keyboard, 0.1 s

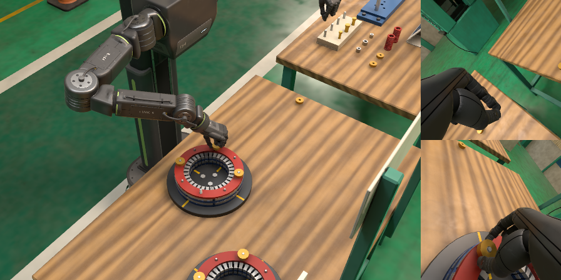R 11 1094 1023, 0 100 0, 99 0 11, 12, tips 12 22 104, 15 56 105, 6 37 56, -8 34 51, -18 33 46. L 412 934 1506, 0 100 0, -58 1 82, 0, tips 12 -33 103, 16 -41 105, 5 -37 57, -8 -34 51, -18 -34 46. Base. Camera 1172, -1 72 69, 100 1 0

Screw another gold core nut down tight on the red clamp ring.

R> e2 x12 thumb 2 3 -1 index 1 -4 -1 middle 0 0 -2 little 0 0 -2
